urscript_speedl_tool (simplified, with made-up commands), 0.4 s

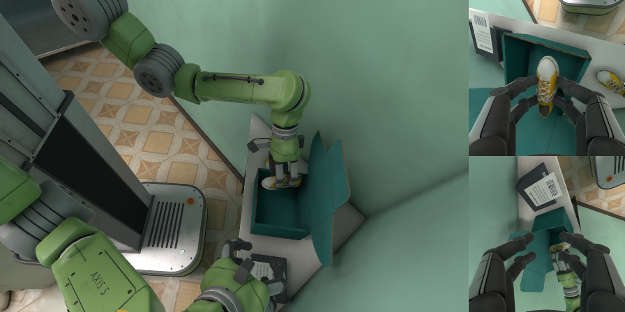R 60 453 39, 41 82 41, -82 13 56, 39, tips 18 -28 146, 18 28 146, -18 28 146, -18 -28 146. L 157 554 267, 13 93 -34, -7 35 93, 26, tips 18 21 146, 18 -21 146, -18 -20 146, -18 17 146. Base. Camera 701, 4 85 52, 100 -4 0

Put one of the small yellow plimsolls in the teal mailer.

right: speedl(in_tool([0.001, -0.001, 0.000, 0.00, 0.00, 0.00]), a=5)
right: rq_move(176)
right: set_thumb([0.000, 0.000, 0.000])
right: set_index([0.000, 0.000, 0.000])
right: set_middle([0.000, 0.000, 0.000])
right: set_ring([0.000, 0.000, 0.000])
left: speedl(in_tool([-0.003, -0.128, 0.050, 0.11, 0.14, 0.46]), a=5)
left: rq_move(233)
left: set_thumb([0.000, 0.000, 0.000])
left: set_index([0.000, 0.000, 0.000])
left: set_middle([0.000, 0.000, 0.000])
left: set_ring([0.000, 0.000, 0.000])
set_base([0.000, 0.000, 0.000])
